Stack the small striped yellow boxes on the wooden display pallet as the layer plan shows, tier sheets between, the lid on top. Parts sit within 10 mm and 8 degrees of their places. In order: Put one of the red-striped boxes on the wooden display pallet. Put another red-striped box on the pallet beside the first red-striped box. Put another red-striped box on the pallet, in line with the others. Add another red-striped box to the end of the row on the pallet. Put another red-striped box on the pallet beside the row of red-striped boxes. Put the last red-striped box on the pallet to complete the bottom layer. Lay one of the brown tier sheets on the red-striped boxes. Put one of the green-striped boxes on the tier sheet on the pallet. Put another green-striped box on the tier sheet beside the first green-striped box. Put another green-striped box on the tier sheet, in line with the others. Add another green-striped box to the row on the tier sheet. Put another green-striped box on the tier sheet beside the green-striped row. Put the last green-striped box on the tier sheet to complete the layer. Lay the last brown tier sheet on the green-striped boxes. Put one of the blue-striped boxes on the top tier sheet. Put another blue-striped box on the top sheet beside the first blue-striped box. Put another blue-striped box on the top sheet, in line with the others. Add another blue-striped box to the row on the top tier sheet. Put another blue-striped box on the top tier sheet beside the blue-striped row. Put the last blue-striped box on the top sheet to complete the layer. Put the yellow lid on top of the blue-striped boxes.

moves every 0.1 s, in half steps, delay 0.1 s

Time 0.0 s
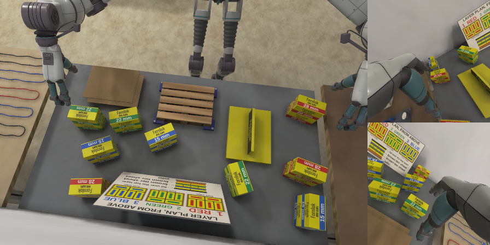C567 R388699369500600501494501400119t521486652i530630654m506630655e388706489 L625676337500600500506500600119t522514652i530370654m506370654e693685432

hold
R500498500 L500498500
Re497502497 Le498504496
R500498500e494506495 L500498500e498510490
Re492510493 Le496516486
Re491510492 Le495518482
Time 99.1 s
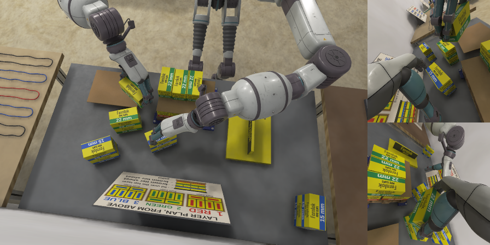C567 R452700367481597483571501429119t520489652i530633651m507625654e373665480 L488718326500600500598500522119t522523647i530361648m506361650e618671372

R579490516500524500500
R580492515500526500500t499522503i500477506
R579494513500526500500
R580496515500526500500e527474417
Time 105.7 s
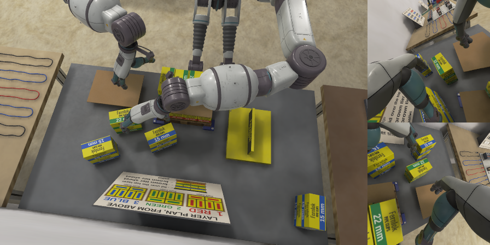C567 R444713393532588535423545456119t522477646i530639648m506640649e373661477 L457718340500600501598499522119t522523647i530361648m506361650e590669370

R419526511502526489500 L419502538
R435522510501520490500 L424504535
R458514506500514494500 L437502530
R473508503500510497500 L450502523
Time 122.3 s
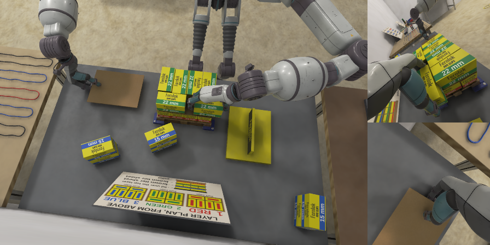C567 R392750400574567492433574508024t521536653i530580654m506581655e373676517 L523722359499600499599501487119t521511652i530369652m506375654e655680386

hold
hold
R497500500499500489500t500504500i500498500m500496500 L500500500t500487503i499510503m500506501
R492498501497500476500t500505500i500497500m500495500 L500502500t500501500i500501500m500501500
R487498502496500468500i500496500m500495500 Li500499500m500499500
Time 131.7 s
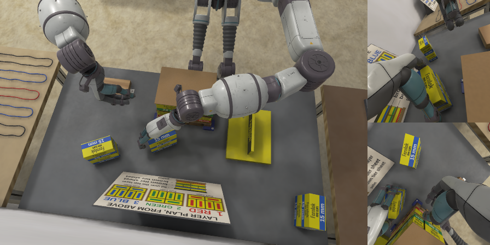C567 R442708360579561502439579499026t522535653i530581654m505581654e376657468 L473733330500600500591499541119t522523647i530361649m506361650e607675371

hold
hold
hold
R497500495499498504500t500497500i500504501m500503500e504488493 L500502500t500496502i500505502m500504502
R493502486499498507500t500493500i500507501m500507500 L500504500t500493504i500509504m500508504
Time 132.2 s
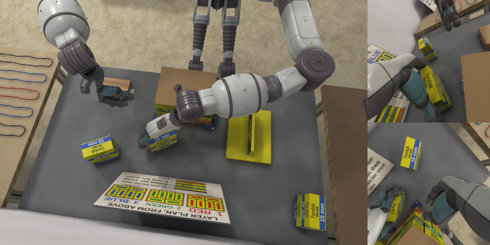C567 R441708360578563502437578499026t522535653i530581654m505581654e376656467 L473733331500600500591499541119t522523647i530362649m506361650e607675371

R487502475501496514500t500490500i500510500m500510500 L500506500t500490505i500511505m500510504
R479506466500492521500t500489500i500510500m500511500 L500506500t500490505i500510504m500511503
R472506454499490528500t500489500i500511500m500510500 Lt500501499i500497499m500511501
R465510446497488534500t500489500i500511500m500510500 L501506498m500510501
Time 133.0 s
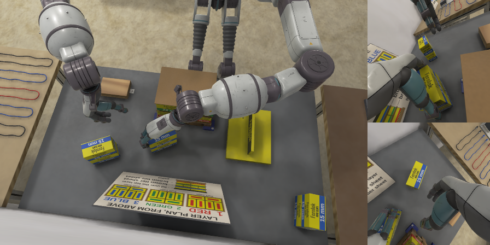C567 R428712342549587509414550486077t521509653i530607655m505607655e384647448 L474734330500600500591499541119t521516651i530368652m506375655e607676371

R462516437491486540500t500489500i500511500m500511500
R461518439490486539500t500489500i500511500m500511500 L498502499t501469505
R461522439490486539500e526490459 L500490500m500512501
R462522443488488538500e525490463 L502472504500498500500e506478500
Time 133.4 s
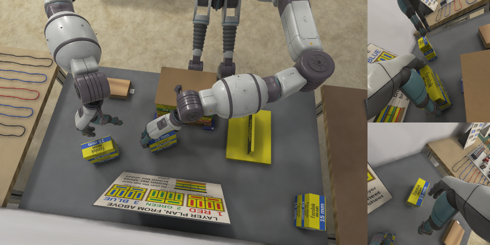C567 R419715329523597508406525475107t521495654i530622655m506622655e390645438 L474734330500600500591500541119t521513652i530370652m506376654e607676371

R470520450488490532500e519494469 L505440507499494502500e507460498
R475518462490492526500e515498476 L511414512500492500500e513446501
R481514476493494517500 L514396518500488500500e519440503
R489510485495496512500 L518390521500484500500e517434505
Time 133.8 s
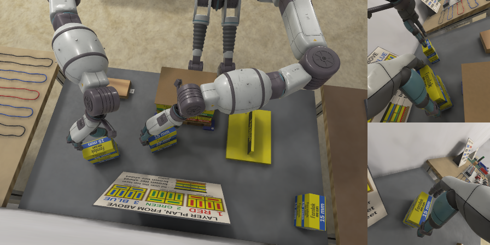C567 R412719319503600503406504467110t521493653i530623655m506623655e393644433 L475721332500600500589500545119t521513652i530370652m506376655e610666371

R495506493 L523396525500480500500e520432507
L528408532500476500500e526436510
L534432538500472500500e528442511
R500500500 L537450543501468498500
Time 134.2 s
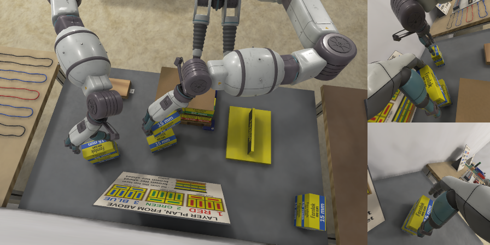C567 R411720318499600501406500466110t521493653i530623655m506623655e394644432 L480701338499600500581501558119t521513652i530370652m506376655e616653373

L540472548501464498500
L546486551500460500500
L547496552498460499500
L547498552500460497500e519466512
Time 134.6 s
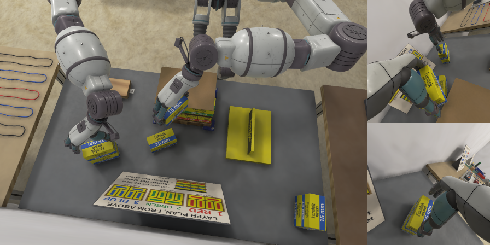C567 R411720318499600501406500466110t521493653i530623655m506623655e394644432 L489696348499600499563501578119t521513652i530370652m506376655e622646375

L545502555501460498500e509466511
L546500554501458498500
L546500554500460497500
L544500550501462496500
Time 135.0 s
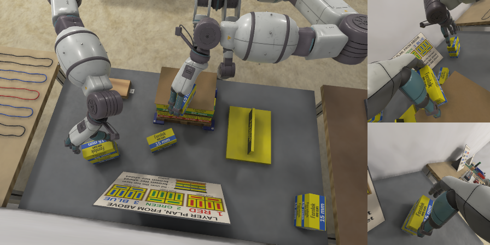C567 R411720318499600501406500466110t521493653i530623655m506623655e393644432 L498695359499600499537501593119t521513652i530370652m506376655e625640377

L537502543503468497500
L529500534501472498500
L521500524500482497500e492484503
L512500516501490496500e490486502
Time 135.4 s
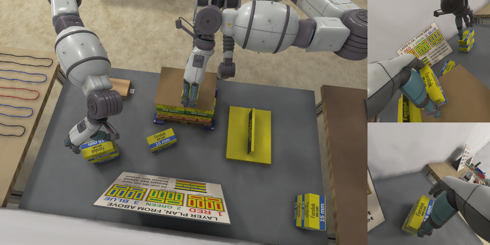C567 R411720318499600501406500466110t521493653i530623655m506623655e394644432 L506695367499600499516501599119t521513652i530370652m506376655e625637378

Le493488502
L500502503501498498500t500470505i500519505
L500500500
hold
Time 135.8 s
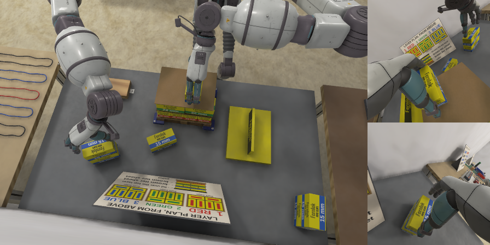C567 R411720318499600501406500466110t521493653i530623655m506623655e394644432 L507696369500600499513501599119t521513652i530369652m506376655e624636378

Rt500497500i500502500m500502500 L500500500
Rt500494499i500506499m500506500 L499508502
Rt500492497i500508497m500509498 L500518503502498501500
Rt500489496i500509496m500510497 L500534503
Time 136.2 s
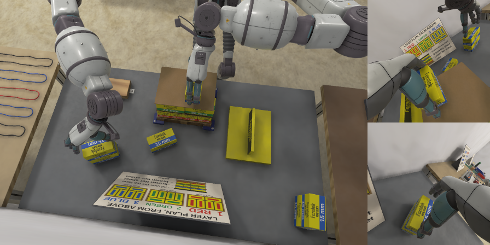C567 R411720318499600501406500466116t521490653i530627655m506626655e394644432 L507696369500600499513500599119t521513652i530368652m506376655e624636378

R500502500t500490495i500512494m500510495 L502542501
R500508500i500511495 L500536500
R499516502i500510495 L500522500
R499528502i501508495
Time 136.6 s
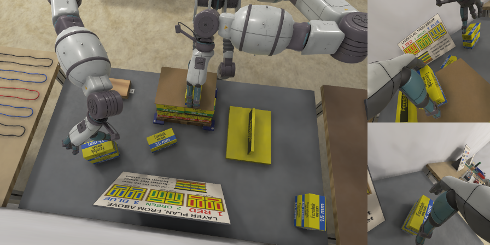C567 R411721318499600501406500466119t521477647i529634652m506638650e394644432 L507704369500600500512500599119t521513652i530368652m506376655e624641377

R499542502
R500550500
R500550500499498502500t500500499i500505497e501516493
R500540500i500505497e501508496
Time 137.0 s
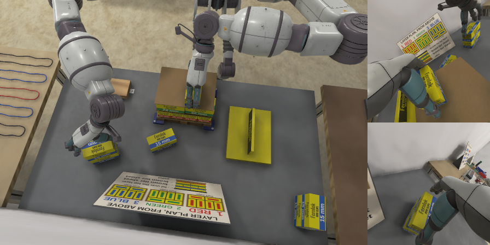C567 R411728318499600501406500466119t521477647i530637651m506639649e393648431 L507705369500600500512500599119t521513652i530368652m506376655e624642377

R500526500i500505497
Ri500504497
Ri500505496 L500500500
Ri500506495
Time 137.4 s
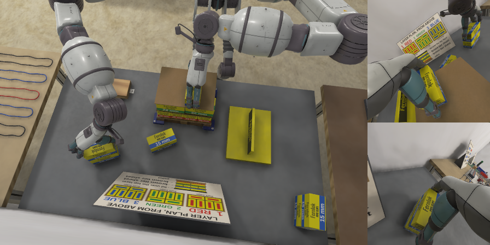C567 R411734318499600501406499466119t521478646i530638650m506639649e394649430 L507705369500600500512500599119t521513652i530368652m506376655e624642377

Ri501507494
Rt500501501i500492503m500498501 L500500500t500478504i500516504m500509500
R500502500t500504503i500486507m500495503 Lt500493502i500505502m500503500
R500504500t500508505m500492505 L500502500t500501500i500499500m500499500
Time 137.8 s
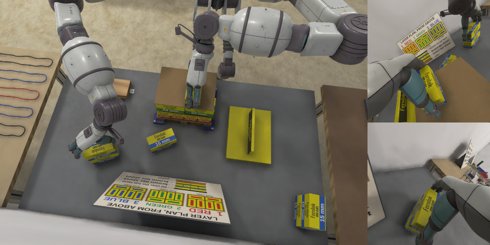C567 R411734318499600501406499465119t521478647i530638649m506638650e394649430 L507705369500600500512500599119t521514651i530369652m506376655e624642376

R500506500t500510505i500490504m500490504
R500508500t500503501i500501500m500489502 Lt500498501i500501500m500499500
Rt501501499m500489500 Li500501500
Rm500490500 Lt500498501i500499499m500497501
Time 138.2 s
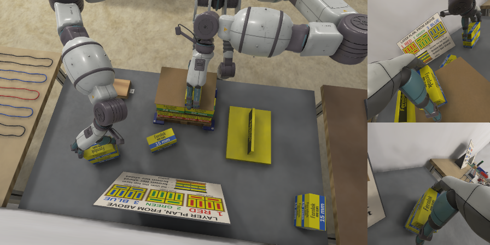C567 R411735318499600500406499465119t521480649i530635651m506625654e394649430 L507705369500600500512500599119t520520650i530365651m506373655e624642376

Rt500503501i500495502m500501500 Lt501501499i500494496m500492498
Rt499515505i500489504m500500501 L498498499t501505497i499490492m500488495
Rt500528507i500483505m500495501 L500486497t502505495i499490492m500491494
Rt501536506i499477505m500490500 L500470494t501504496i500496497e506480505
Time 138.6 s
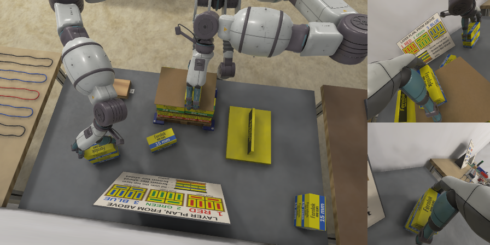C567 R411735318499600500406499465119t521480649i530634652m506623654e394650430 L507705369500600500512500599119t521523648i530359647m506365653e624642376

Rm500490500 L505450491t503501499i500501501m500499499e509470511
R499502502i499479505m500489500 L512436486t498500501i500503503e519466514
R502492504500498500500t501526504i499479505m500487500 L525440474t500499501i500503502e534474516
R509480508500496500500i499479505 L538458459500502500500t501499500i500503502e548486518
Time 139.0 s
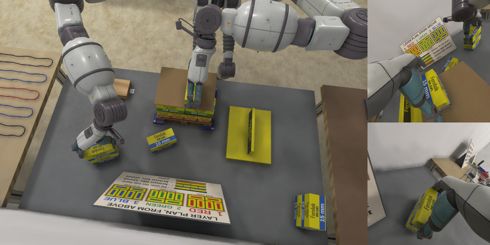C567 R411735318499600501406500465118t522489652i530632652m506623654e393649431 L509694367500600500512500599119t522525646i530356645m506361649e628636379

R525458517500490500500 L556484443t501499500i500503502
R543442527500484500500 L571504432t499499500i500503502
R559430539500476500500e477496538 L580516424i500503502
R570432551500472500500 L583520421500502500500
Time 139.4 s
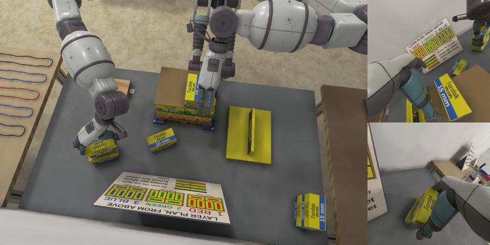C567 R417726322499600501410500457119t522488652i530632652m506623654e390647437 L520691355500600500513500599119t522523646i530360647m506361649e642639383

R576436556500468500500t499527504i500478506 L580522421e577530528
R580436557501466498500 L580524421500502500500e568528528
R582436559503466500500e484496534 L581522420e560528526
R585434558501466498500e485506529 L581522420e558530525
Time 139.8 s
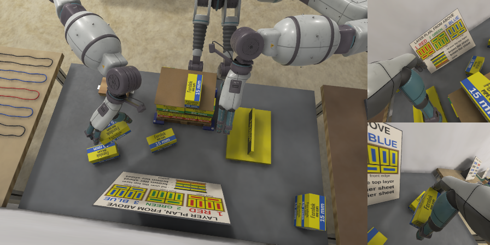C567 R433713334499600500422499438119t522487652i530634652m506623654e386646445 L537696338500600501515499599119t522523646i530362648m506361649e656645388

R583440560503466497500t498526504 L581524420499502502500e553526528
R585444558503464497500 L580522418
R588456564503464500500 L581522420
R591466564503462500500e493510508 L581522420498502499500
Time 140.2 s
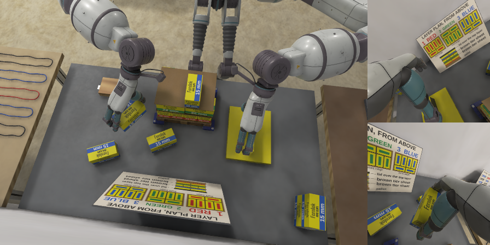C567 R450701346499600500439499421119t521487651i530634652m506623654e384645449 L554701321500600501516499599119t522523646i530362648m506361649e666651393

R594480566504460498500e495508506 L581522420
R594490566503460497500 L580524418
R595496568503460497500 L581526420499500502500e519520512
R595498565501462498500 L581520420499502502500e516514512
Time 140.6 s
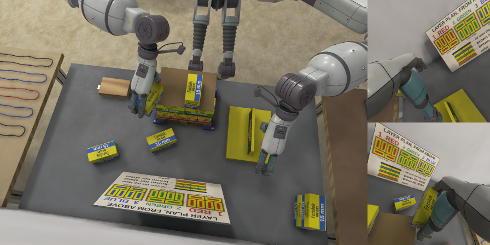C567 R469697360499600500463500407119t520487651i530634652m506623654e383646450 L571706305500600501517499599119t522523646i530362648m506361649e670656396

R583500557501468498500e506490490 L580520421e512516508
R567500545503474497500 L581522420e506518502
R543506533504480498500 L581530420e503524500
R526498515501488498500 L580518418497502500500e497518495
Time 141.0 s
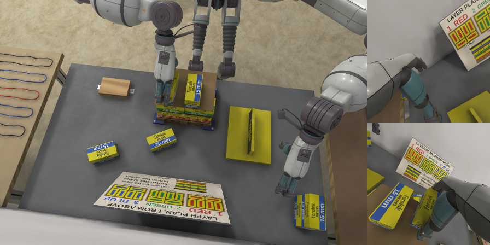C567 R485697371499600500484500401119t520487651i530634652m506623654e385644448 L588710288500600502518498598119t522523646i530362648m506361649e671659397

R513500509501494498500t500526504m500486501 L580526421e492516493
L580522421497502500500
L577518421
L573526426
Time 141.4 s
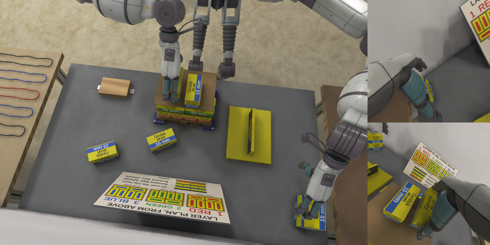C567 R487697372499600501488501401119t521487651i530634652m506623655e385644448 L604714271500600501520499598119t522523646i530362648m506361649e668663394

R498500499501500498500 L564520434498502499500
R500500500 L551516449
L533510465
L520506480
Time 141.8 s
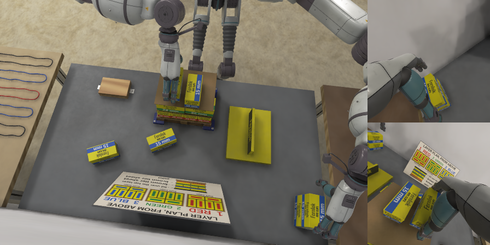C567 R487697372500600501488501401119t521487651i530634652m506623655e385644448 L617718259500600502521498598119t522523646i530362648m506361649e663666390

Rt501525503i499475506 L508502491
hold
hold
hold
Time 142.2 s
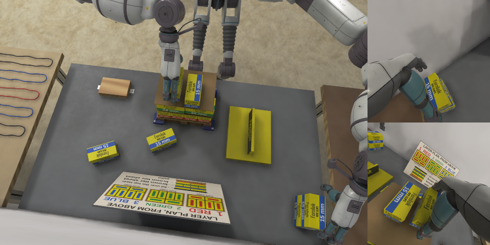C567 R487697372500600501488501401119t522490652i530634652m506624655e385644448 L619719257500600501521499598119t522523646i530362648m506361649e662667389

R502506501499500502500 L500506500
R504512501t498522503m500484500 L500514500499500502500
R510522501499498504500 L500530500e503508500
R517528499 L501544498497500500500e504512501
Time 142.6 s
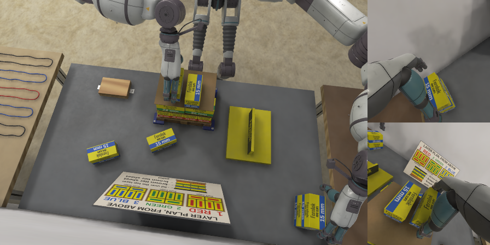C567 R487698372499600501488501401119t522490652i530634652m506624655e385644447 L618720257500600501521500598119t522523646i530362648m506361649e662668390

R520532499 L500552500
R518530497 L500552500
R511522499 L500540500
R504512501 L500526500
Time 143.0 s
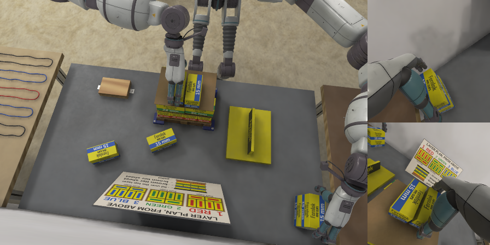C567 R491705372497600501489500401119t522489652i530633652m507624655e387646442 L619731257500600499520501598119t522523646i530362648m506361649e663672390

R502504501 L499510502
hold
Rt497522503i500475506m499485501
R500498500
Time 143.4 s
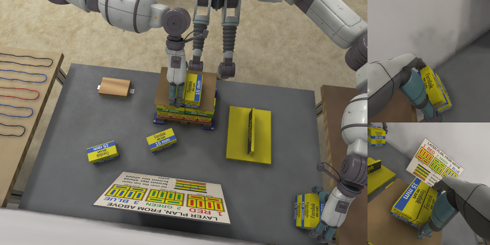C567 R491706372497600501489500401119t522489652i530633652m507624655e388646441 L618733257500600499521501598119t522523646i530362648m506361649e663673390

Rt498516503i500482506m500488501 Li500501501m500502501
R500500500t500506501i500494502m500496500 L500502500t500496503i500505503m500505503
R500502500t501500500i499498500m501500500 L500504500t500493505i500508505m500508505
Ri499499500m500501500 L500506500t500490505i500510505m500510504
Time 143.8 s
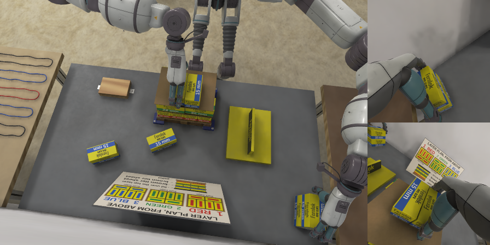C567 R491706372497600501489500401119t521487651i531639650m507624655e388646441 L619733257500600499520501598119t521521648i530364650m506364652e663673390

Rt500501501i499500500m500501500 L500506500t500493503i500503501m500511502
Rt500502501i500497501m500501500 L500508500t500497500i500503501m500511500
Rt500503501i500502498m500503500 Lm500511500
Rt501501500i500505496m500508498 Lt500494502i500507502m500499500
